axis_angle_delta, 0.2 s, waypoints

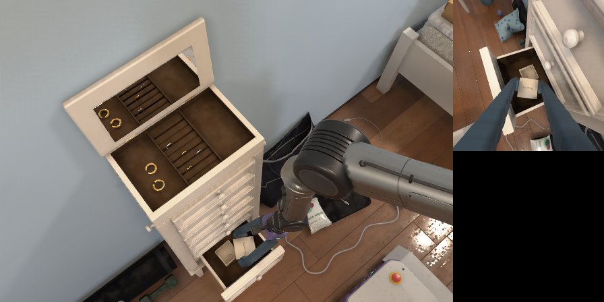R 662 317 360, 21 30 -93, 88 -48 4, 76. Camera 385 515 1912, 37 -23 -90, -62 -79 -5

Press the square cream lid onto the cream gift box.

position: 0.4 0.9 0.1; rotation: -0.05 -0.12 -0.99 9.0; gripper: 7.4
